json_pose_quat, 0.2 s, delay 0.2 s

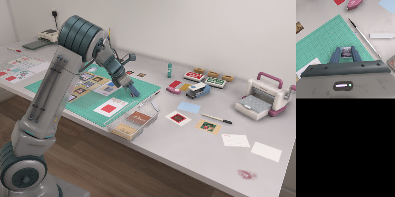R 625 -46 19, 43 -37 -83, -65 -76 0, 34. Camera -273 -547 602, 77 37 -52, 44 -90 1
{"arm": {"position": [0.625, -0.046, 0.019], "rotation": [0.102, 0.896, -0.331, 0.277], "gripper": 0.034}}

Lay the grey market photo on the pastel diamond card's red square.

{"arm": {"position": [0.620, -0.044, 0.044], "rotation": [0.101, 0.896, -0.331, 0.277]}}
